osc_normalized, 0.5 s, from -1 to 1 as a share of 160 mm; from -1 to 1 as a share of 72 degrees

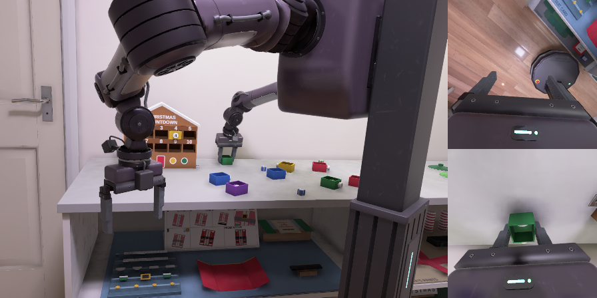R 692 -355 23, 26 -16 -95, 49 87 -1, 49. L 271 388 71, 0 0 -100, 0 -100 0, 110. Base. Camera -324 771 372, 66 -72 -20, -73 -68 6

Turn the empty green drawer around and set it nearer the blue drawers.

[-0.018, 0.007, 0.208, 0.005, -0.003, 0.048, 0.18, 0.000, 0.000, 0.000, 0.000, 0.000, 0.000, -1.00, 0.000, 0.000, 0.000]
